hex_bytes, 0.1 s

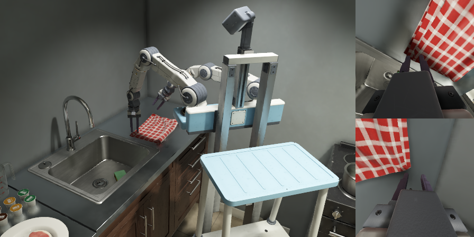R -130 884 1925, -49 82 30, -71 -57 41, 34. L -249 933 1655, 0 100 0, 98 0 19, 24. Camera 1886, 1 45 89, 100 -3 0

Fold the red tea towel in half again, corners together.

80080080080080080092580080083B800800800D21
